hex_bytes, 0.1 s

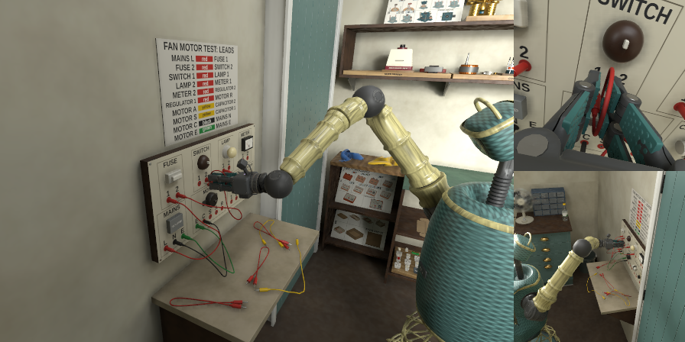R -132 386 948, -89 15 44, 45 2 89, 10. Base. Camera 1500, 1 34 94, 100 -2 0

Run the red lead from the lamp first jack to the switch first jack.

800800800800800800FFF800800800
